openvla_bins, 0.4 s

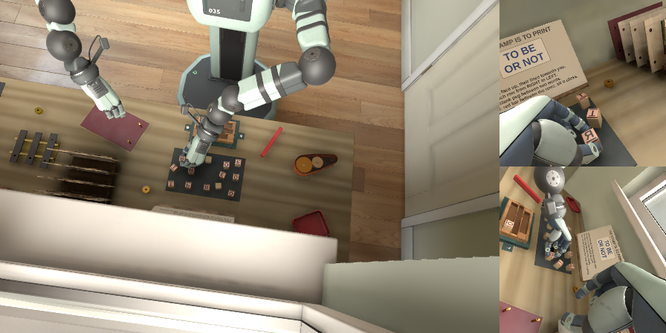R -356 -151 905, -9 33 94, 66 72 -19, 12, tips 13 22 104, 13 57 105, 5 36 62, -8 34 55. L -205 -26 1037, -59 20 78, 9 -94 32, 6, tips 13 -27 104, 13 -54 105, 5 -37 62, -9 -33 55. Base. Camera 1026, 8 -29 -95

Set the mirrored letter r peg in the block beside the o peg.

128 128 128 128 128 128 38 128 128 128 128 128 128 128 128 128 128 128 128 132 119 109 128 128 128 0 128 124 127 129 133 127 128 128 126 128 128 126 128 128 128
